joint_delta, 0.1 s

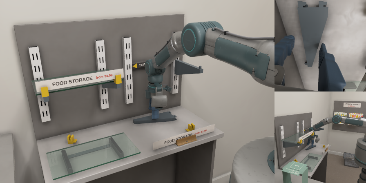R joints -20 79 45 0 57 -74, 727 256 40, -1 0 -100, -100 -8 1, 72. Torso joints 257. Base. Camera -379 381 602, 93 -3 -36, -5 -100 -2

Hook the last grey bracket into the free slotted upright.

R501501502498494502500 B500500500
